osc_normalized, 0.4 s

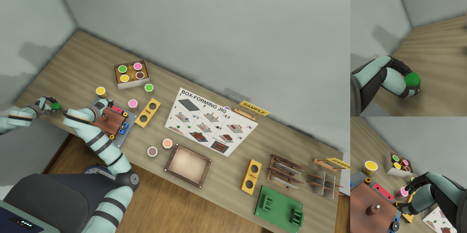R 522 11 183, 6 0 -100, 100 -6 6, 34, tips 12 16 104, 18 62 105, 3 63 105. L 446 288 74, 25 -23 -94, -66 -75 1, 32, tips 13 -16 104, 18 -61 105, 4 -61 105. Base. Camera 373 -315 964, 32 3 -95, 42 -90 11

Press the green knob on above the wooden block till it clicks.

[0.259, -0.259, 0.398, 0.000, 0.000, -0.127, 0.14, 0.000, 0.000, 0.000, 0.000, 0.000, 0.000, 0.000, 0.000, 0.000, 0.079, -0.375, 0.388, -0.001, 0.000, -0.153, 0.58, 0.000, 0.000, 0.000, 0.000, 0.000, 0.000, 0.000, 0.000, 0.000, 0.000, 0.000, 0.000]
